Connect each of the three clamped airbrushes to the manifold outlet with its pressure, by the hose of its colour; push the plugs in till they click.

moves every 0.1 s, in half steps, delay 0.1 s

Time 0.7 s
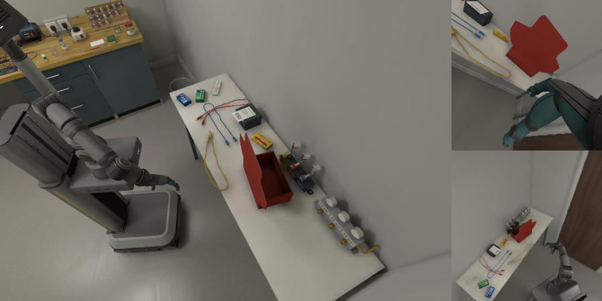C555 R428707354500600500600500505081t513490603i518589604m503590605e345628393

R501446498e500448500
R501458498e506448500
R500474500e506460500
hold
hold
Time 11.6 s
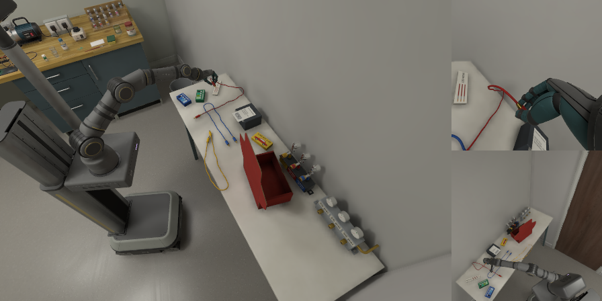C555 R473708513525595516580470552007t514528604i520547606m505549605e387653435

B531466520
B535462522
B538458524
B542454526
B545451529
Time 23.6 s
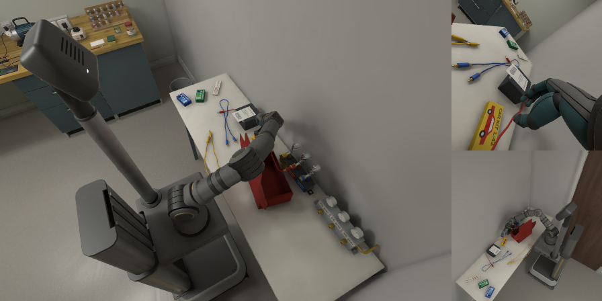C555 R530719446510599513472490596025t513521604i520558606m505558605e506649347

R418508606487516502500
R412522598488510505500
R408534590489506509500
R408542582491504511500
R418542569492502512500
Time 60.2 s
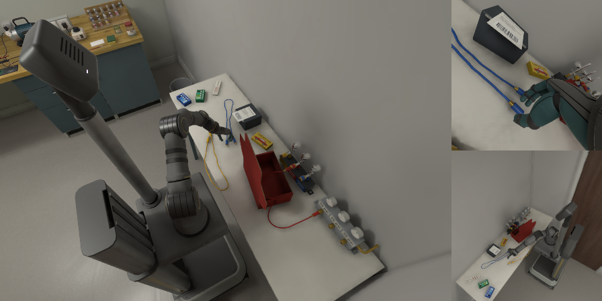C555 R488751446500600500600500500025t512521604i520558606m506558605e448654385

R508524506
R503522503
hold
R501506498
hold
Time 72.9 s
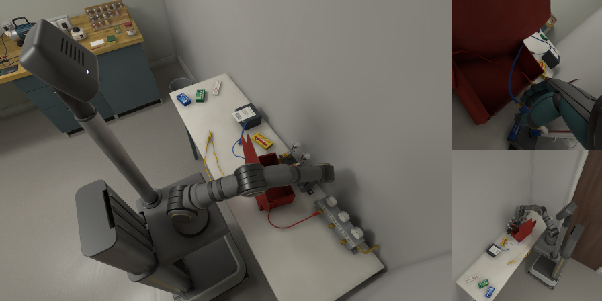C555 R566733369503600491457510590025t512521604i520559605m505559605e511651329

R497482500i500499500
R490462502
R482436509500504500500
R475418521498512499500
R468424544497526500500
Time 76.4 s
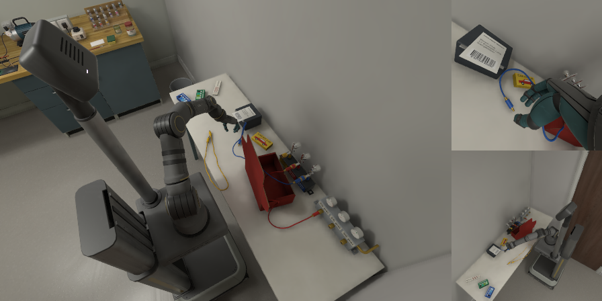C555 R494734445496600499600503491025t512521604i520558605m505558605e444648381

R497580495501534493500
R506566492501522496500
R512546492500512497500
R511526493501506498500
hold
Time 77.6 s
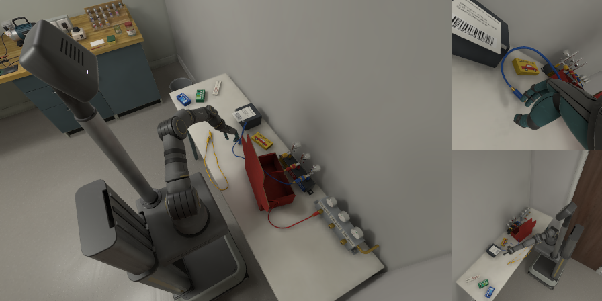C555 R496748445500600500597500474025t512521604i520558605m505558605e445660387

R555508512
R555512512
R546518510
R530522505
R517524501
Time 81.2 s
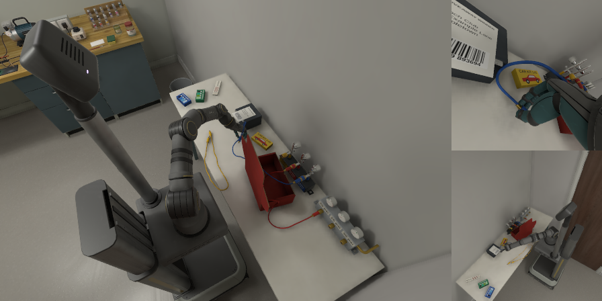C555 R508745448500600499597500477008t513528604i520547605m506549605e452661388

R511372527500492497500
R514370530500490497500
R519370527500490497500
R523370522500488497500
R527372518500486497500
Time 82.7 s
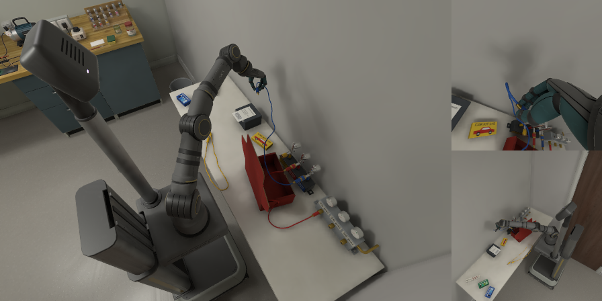C555 R528666451505600500599495513008t513528604i520547605m506549605e468642375

R524460463500486500500
R514478478500492500500
hold
hold
hold
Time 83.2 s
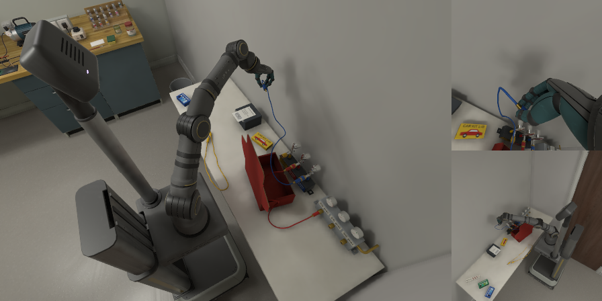C555 R532659445506600501598494521008t513528604i520547605m506549605e468637370

hold
hold
R503500497
hold
hold
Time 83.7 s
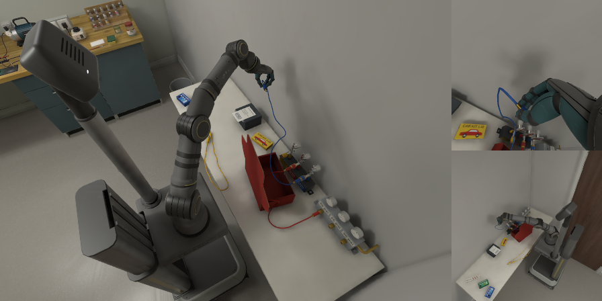C555 R532659445506600501598494521008t513528604i520547605m506549605e468637370

hold
hold
hold
hold
hold
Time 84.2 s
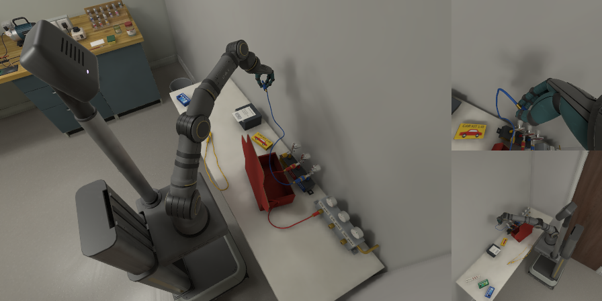C555 R532659445506600501598494521008t513528604i520547605m506549605e468637370

hold
hold
hold
hold
R499494483499498504500
R494490466494496510500
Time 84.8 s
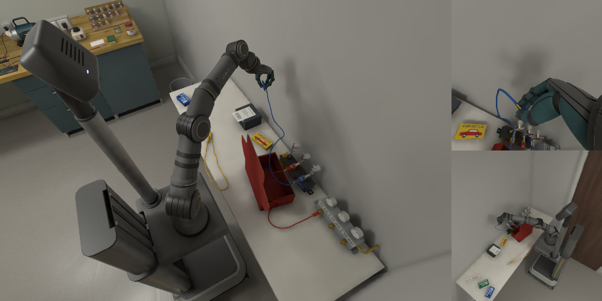C555 R532659444505600501598495522008t513528604i520547605m506549605e468637370

R492484438489490519500
R494480414485486527500
R502482392486482532500
R510484377483478535500
R518490371482474537500
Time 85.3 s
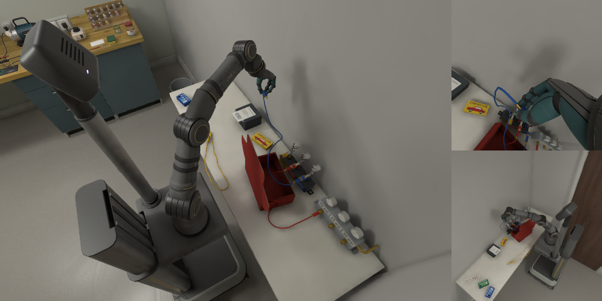C555 R531656426487599491594515531008t513528604i520547605m506549605e469629359

R523494368480472536500
R531500367482470534500
R534506367481468531500
R539512368481466531500
R540518369481466529500
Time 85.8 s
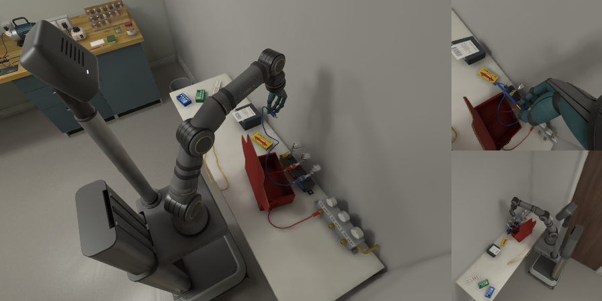C555 R536656397467590472578542547008t513528604i520547605m506549605e474626350

R542524370480464527500
R543532371479462524500
R543540374481460523500
R544548377482460519500
R543558381484458516500
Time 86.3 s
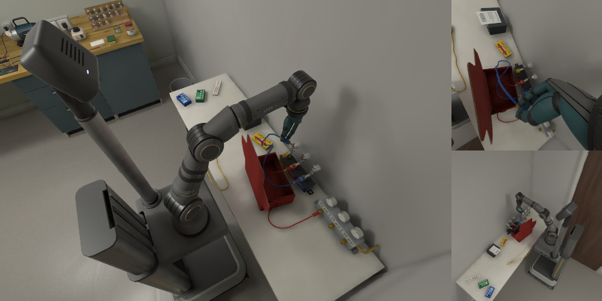C555 R545663369463579450554562558008t513528604i520547605m506549605e481627346

R542568389486456514500
R541576393487454512500e518506494
R541584399488454511500
R540592406491452508500
R541598411492452506500
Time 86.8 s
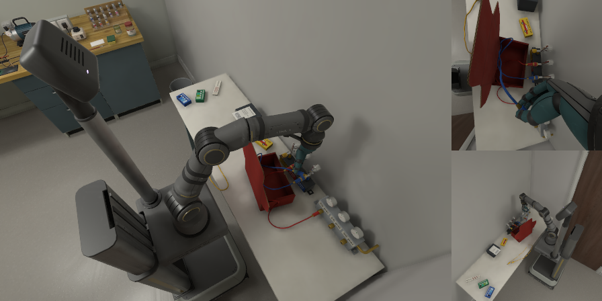C555 R554680346476570433527571565008t513528604i520547605m506549605e485629344

R540604419492452506500
R540608424493452505500
R540612431496452505500
R539616436497452503500
R536620442502452504500
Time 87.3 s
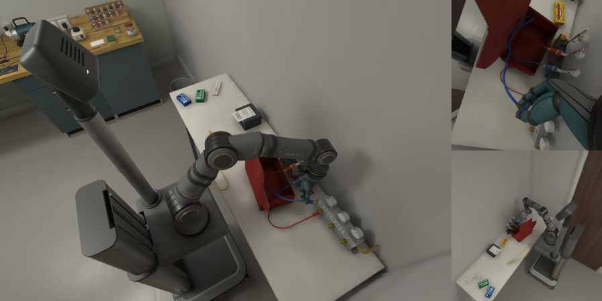C555 R563703330498567425500575567008t513528604i520547605m506549605e492633342

R532622446505452504500
R526624454512454505500
R521622460517454504500
R521622468523458507500
R528618476526462506500
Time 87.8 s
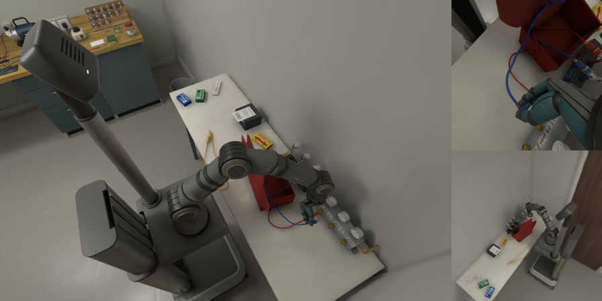C555 R570730320520573435474568568008t513528604i520547605m506549605e502640337

R538602493523470507500t500516494i499494497m498491496
R546582505519478506500
R545554515
R538534514506494502500
R524516512t501515495i499493498m500492497
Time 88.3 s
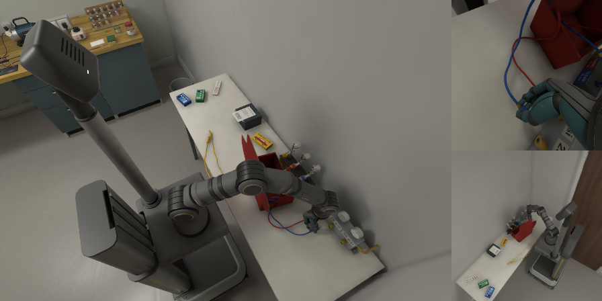C555 R579747321525581447461558571007t513529604i520548605m504549605e513654331

hold
Ri499491497m501491496
hold
Rt502516494m500491496
hold
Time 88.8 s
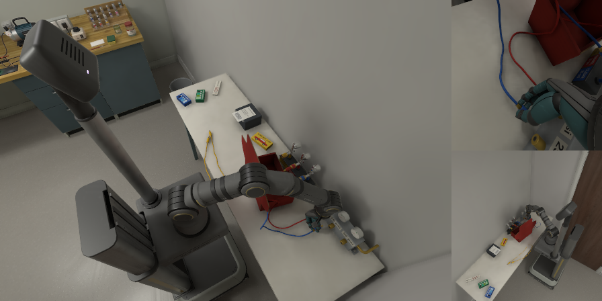C555 R580748322525582448461558571007t513528604i521547605m506549606e513656331

hold
hold
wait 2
R508498494500498500500
R514498486500498497500
R523498482
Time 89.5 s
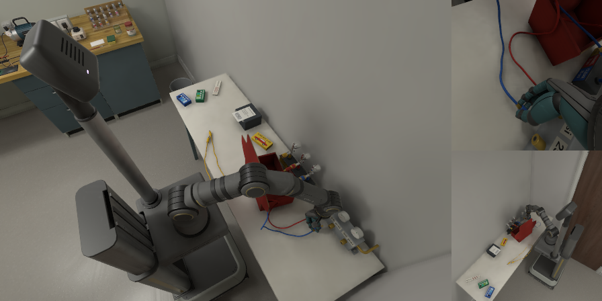C555 R581747321526582448460558571007t513528604i521547605m506549606e514657331

R524496487
R524498494
R520498501
R516500506
R515498507
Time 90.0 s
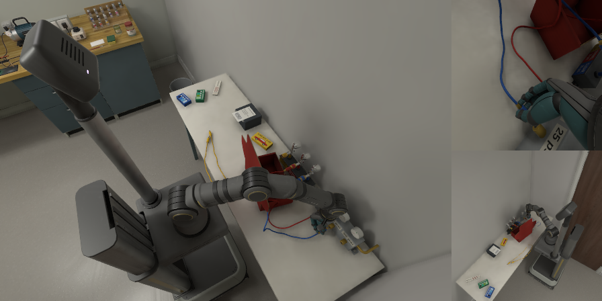C555 R585747319527581448461558571007t513528604i521547605m506549606e516661330

R515498507
R515498507
R515498507
R515498507
hold
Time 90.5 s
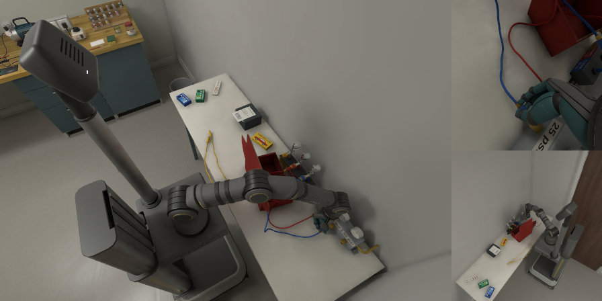C555 R588747321527581448461558571007t514529604i521547605m506549606e517664330

R509498505
R507498504
hold
Rt499516495i497491497
hold
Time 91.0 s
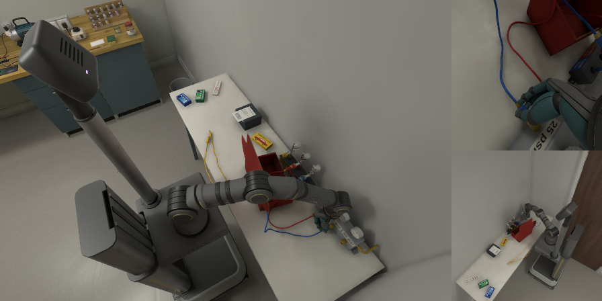C555 R588747321526581448460558571007t515529604i521548605m506550606e517665330

R510498503t499521491i496488495m499488494
R516498506t499522490i496486494m499487493
R522496508t499522490
R525494511
R525494511t501522490i497486494
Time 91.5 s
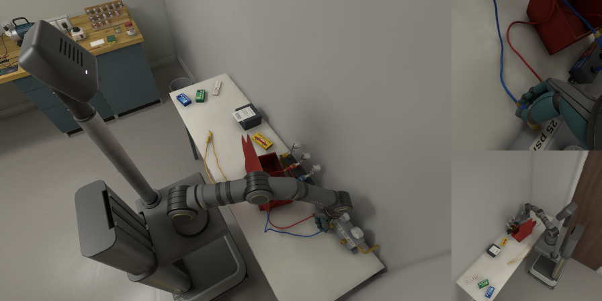C555 R589747321526581448460558571007t515530604i521549606m508550606e518668330

hold
R516496509
hold
hold
hold
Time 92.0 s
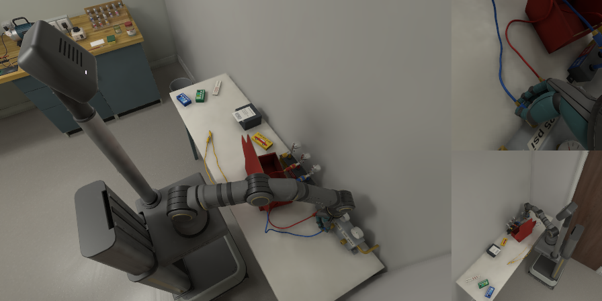C555 R591747321526581448460558571007t517531604i523549606m508551606e518669330

R508498506t499519492i495487495m496487494
R503498503t498518492i495488495
R497498500t498517493m497488494
R494500500t499516494i497489496m499488495
R494500500
Rt501516494m499489495
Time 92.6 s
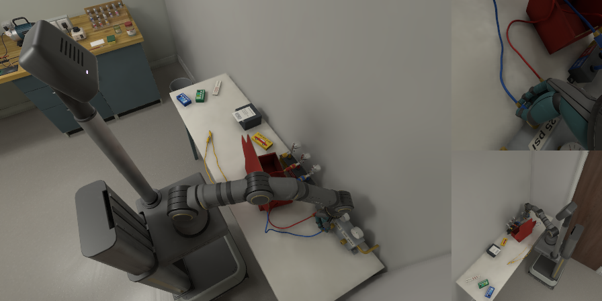C555 R590747321527581448460558571007t514530604i521548606m506550606e517666330

Rt501514495i498493497m498492496
Rt501515494m498492496
Rt502517494i498492497m499491496
hold
R500498500t501509497i499496499m500495498
R502498501t500499500i499500500m499500500
Ri500501500m499501500
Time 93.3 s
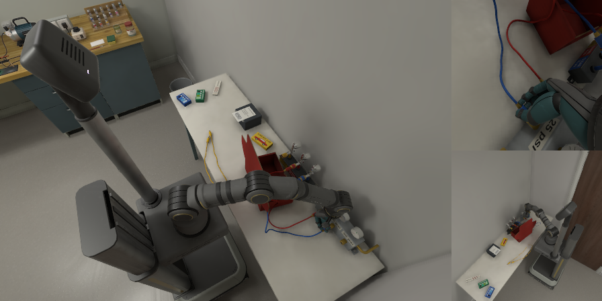C555 R589747321527581448461558571009t514528604i520549606m505550606e517665330

Rt500499500i500502500m500502500
Rt500498500i500502500m500502500
Rt500497500i500503500m500503500
Rt500493500i500509499m500506499
Rt499495500i500507499
Ri500505500
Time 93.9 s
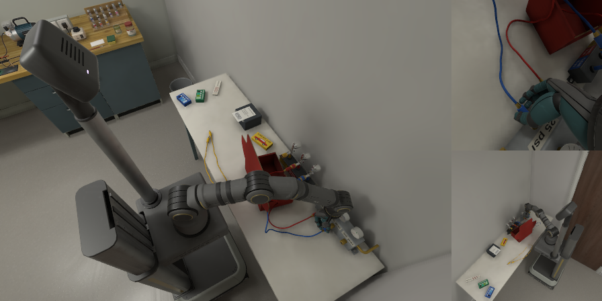C555 R590747321527581448461558571023t513522604i520557605m505557605e517666330

hold
R497492503
R489480509
R479458522
R465436536503502500500
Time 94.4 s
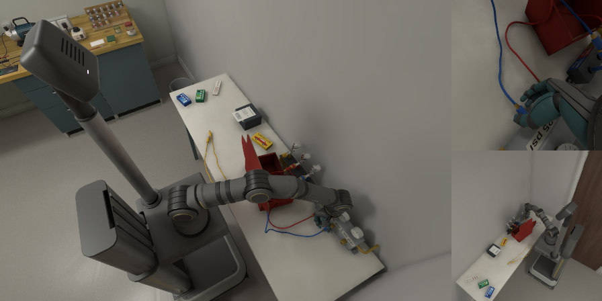C555 R588744323527581448461558571025t513521604i521558606m505558605e516662331

R453416549506508500500e457412526
R443404562511516499500
R438400571517526499500
R437400575520532498500
R435402576522538495500
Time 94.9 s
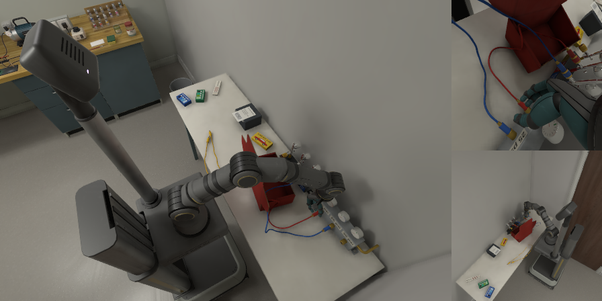C555 R577725336522585452471553580025t513521604i521558606m505558605e504642335

R433404579522540492500
R427408580523540488500
R424412580520540486500
R422418580519540484500
R419424583517540483500
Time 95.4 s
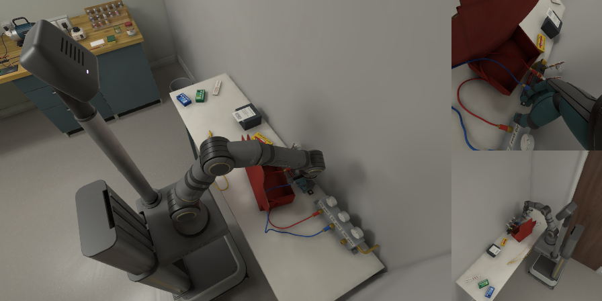C555 R561705353517590460501540591025t513521604i521558606m505558605e483626335

R418430588515536482500
R419436596513534482500
R427444606511530481500
R434450612510526482500
R441456620509522484500
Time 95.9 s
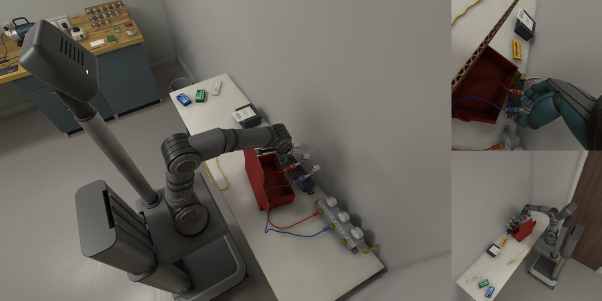C555 R544692375521591464529530591025t513521604i521558606m505558605e464619332

R445462624507520485500
R447470628509520486500
R447478628510520488500
R443488627511520491500
R438500623512522492500
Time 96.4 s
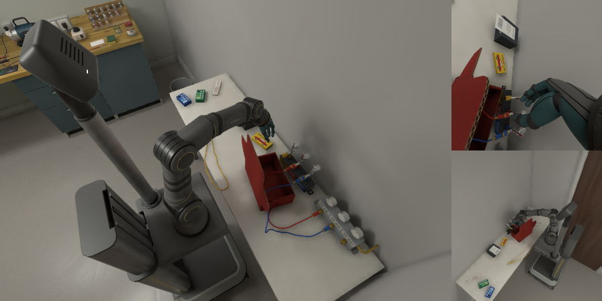C555 R533686402525590465545521587025t513521604i521558606m505558605e463620336

R430516617515522494500
R421534606517524496500
R414550592518526500500
R409564577519528503500
R406574565520530504500
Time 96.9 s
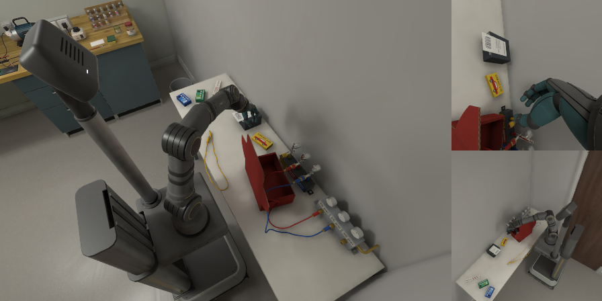C555 R515693425522593471560511579025t513521604i521558606m505558605e465622346

R404582555522530505500
R405586548522530505500
R407588545520532507500
R407590545522534508500
R407590545522536508500
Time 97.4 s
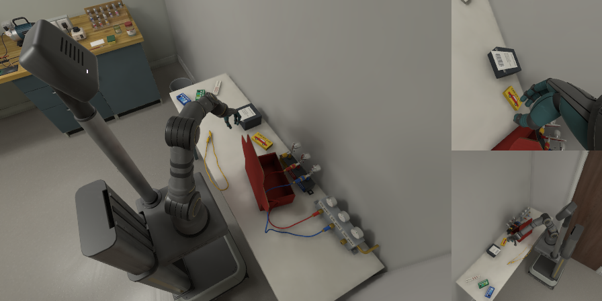C555 R495712436513597481577503564025t513521604i521558606m505558605e463627358

R407590548522536508500
R409590552519540508500
R414590555519542508500
R417592558518544507500
R428588554518540507500
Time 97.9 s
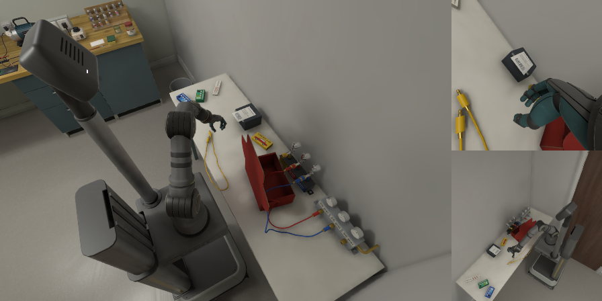C555 R475732448503600493592500539025t513521604i521558606m505558605e456639375

R441584545513534506500
R460570532510524503500
R476556519506516502500
R489538509504508501500
R496520505
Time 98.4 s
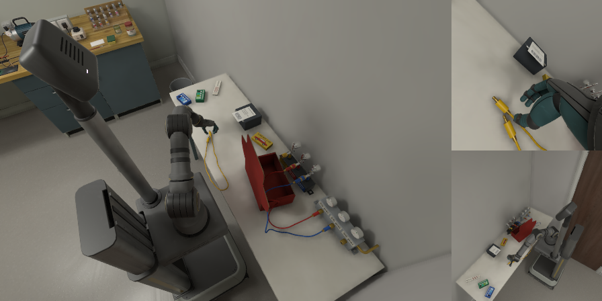C555 R466747455500600499598500522025t513521604i521558606m505558605e451653384

hold
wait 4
R504498498
hold
hold
R502506507t500502500i499498500m500499500
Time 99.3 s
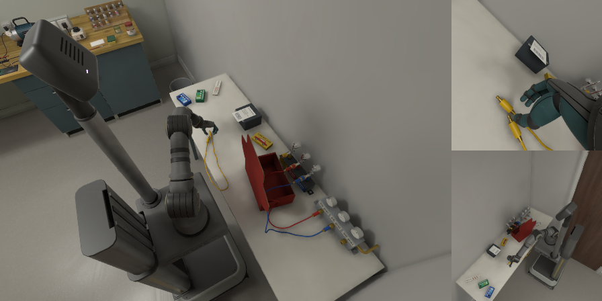C555 R466748456500600500598500522025t513521604i521558606m505558605e451654385

R501516514t500507499i499496499m500497499
R499526520t500502500i500498500m500499500
R499530520502500501500t500507498i500496499m500497499
R500528513t500498500i500500501m500499500
R500524506
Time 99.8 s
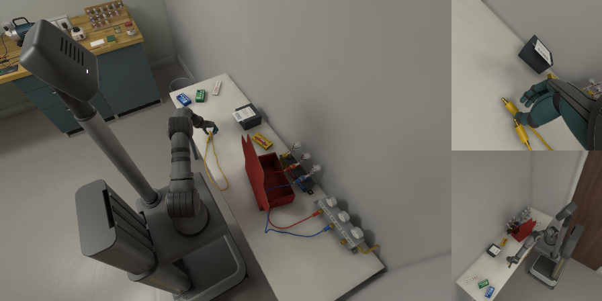C555 R465752459500600500598500522016t513526604i520554605m505556605e451660388

R504518495i500501500
R505512491
R506506490
hold
hold
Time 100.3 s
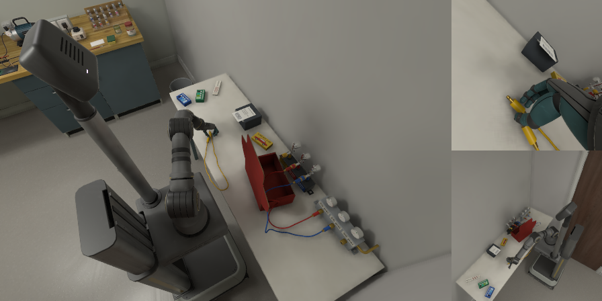C555 R466755458500600500598500522020t513523604i520555605m505556605e451660388

hold
hold
R498498499t500504500i500496500m500496500
hold
Rt500504500i500496500m500496500
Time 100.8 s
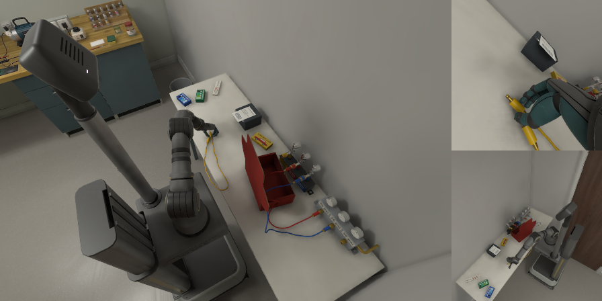C555 R466755458500600500598500522015t513525604i520553605m505553605e451660388

Rt500503500i500496500m500496500
Rt500503500i500495500m500496500
Rt500499500i500501500m500496500
Rm500496500
Rm500498500
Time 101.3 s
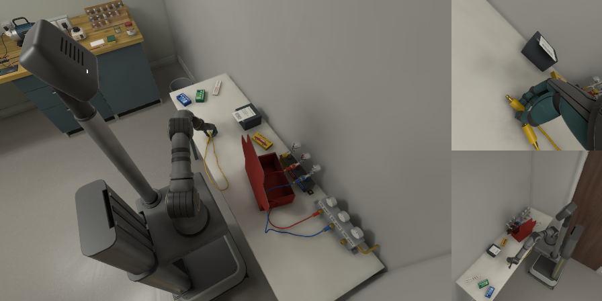C555 R466755458500600500598500522011t513526604i520551605m505548605e451660388

Rt500507498i499495499m500499499
Rt501514496i499491498m500497498
Rt501518494i499490497m500495496
Rt502516495m500494497
hold
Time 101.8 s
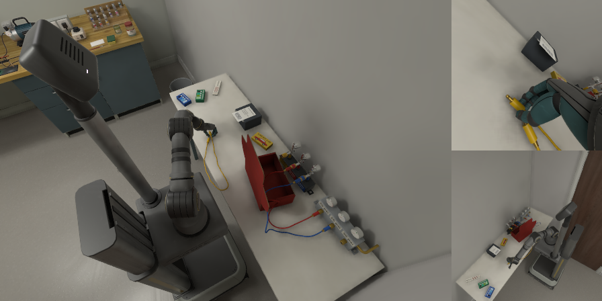C555 R466755458500600500598500522008t513528604i521549605m506548604e451660388

hold
Rm499493497
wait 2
R501484498
R506466500
R526442501499496502500
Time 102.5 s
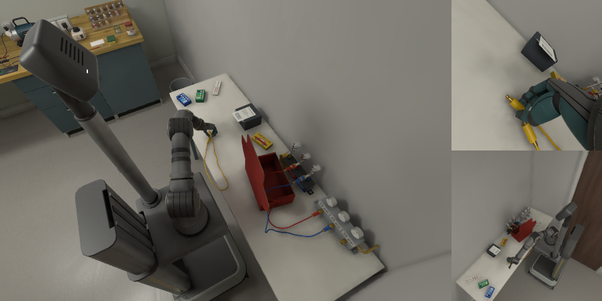C555 R466753458500600501598500522008t513528604i521549605m505548605e451659387

R550426503497494500500
R579418506496492502500
R597416509496490502500
R612420510495490503500
R616424512497490503500
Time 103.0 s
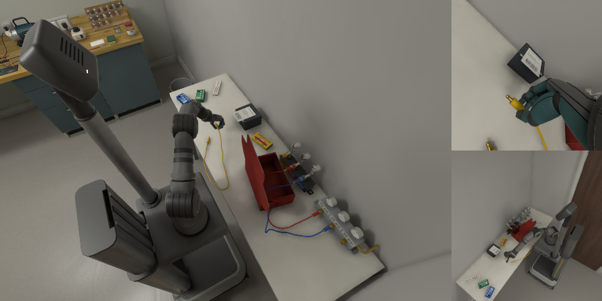C555 R481737460498600498596502528008t513528604i521549605m505548605e459650383

R619426514497492503500
R621426515499496504500
R619428517500500506500
R619428517503504505500
R621428518505510507500
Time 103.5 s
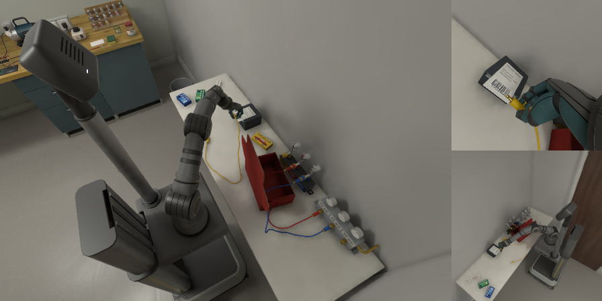C555 R506721463495600497595506530008t513528604i521549605m505547605e471650380

R621428515505516507500
R618430500505524507500
R612432479505532507500
R597438451505538504500
R579446428502544504500
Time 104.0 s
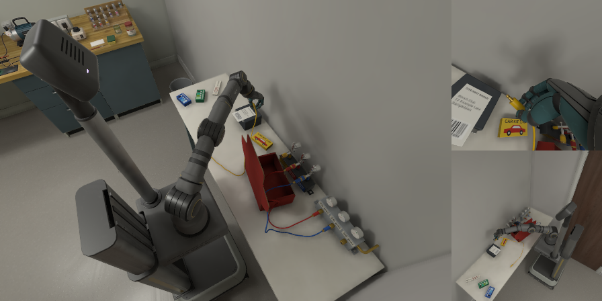C555 R531707462490599502599510512008t513528604i521549605m505547605e481661382

R558456410500546503500
R543464400499548504500
R531472392497548503500
R526478389497548503500
R522480387496548502500
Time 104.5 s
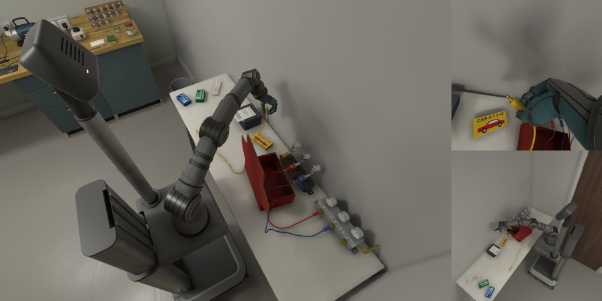C555 R540700442488599505597512478008t513528604i521549605m505547605e483647373

R522480385496548505500
R519484388496548505500
R520488389496548505500
R517498396498546506500e504470459
R516508401498548506500e505476463
